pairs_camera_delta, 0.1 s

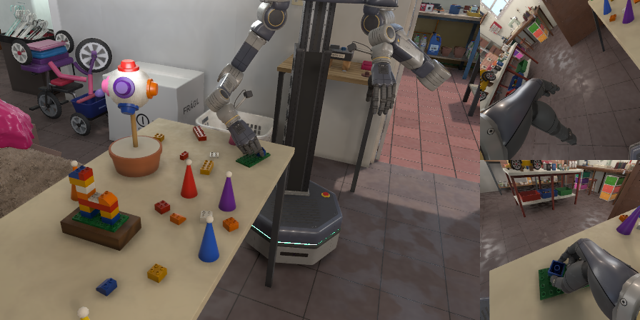R 70 -33 1377, 48 65 58, 33 48 -81, 15, tips 15 25 124, 15 66 125, 6 44 69, -10 40 61, -21 40 56. L 456 -191 1304, -5 87 49, 5 -49 87, 96, tips 15 12 123, 21 -106 124, 4 -106 125, -13 -107 122, -28 -104 102. Base. Camera 1422, 5 -87 -49

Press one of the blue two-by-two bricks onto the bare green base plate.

R: position x=-4 y=-8 z=-10 rotation rx=-0.4 ry=-0.6 rz=+0.6 grip=-15 thumb thumb_x=+1 thumb_y=+14 thumb_z=-3 index index_x=+2 index_y=-12 index_z=-3 middle middle_x=+0 middle_y=+0 middle_z=-3 ring ring_x=+0 ring_y=+0 ring_z=-2 little little_x=+0 little_y=+0 little_z=-2 | L: position x=+0 y=+0 z=+0 | base forward=+0 left=+0 turn_left=+0.0
